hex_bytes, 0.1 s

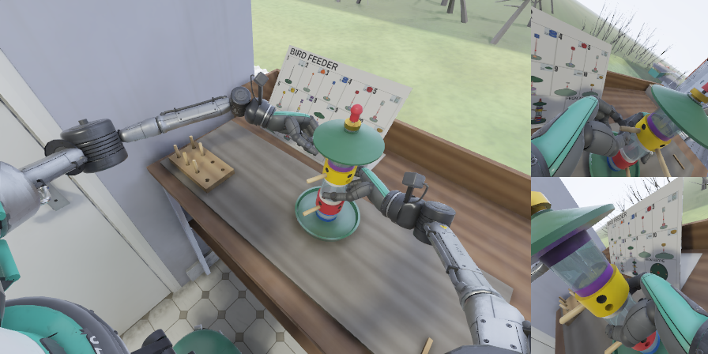R 146 462 390, -89 39 22, 24 -1 97, 42, tips 15 14 124, 23 70 124, 6 73 124, -10 43 56, -22 42 51. L 117 408 454, 48 40 -78, -84 -5 -54, 2, tips 20 -37 124, 20 -64 127, 6 -45 70, -10 -40 66, -21 -39 60. Base. Camera 1538, -1 74 67, 100 1 0

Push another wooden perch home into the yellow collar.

7F97EF7F2800800800B6880080080080080080080080080080080080080080080076786175580C72883CE8C7EC81B8007F47F67FB800803818800800800800800800800800800
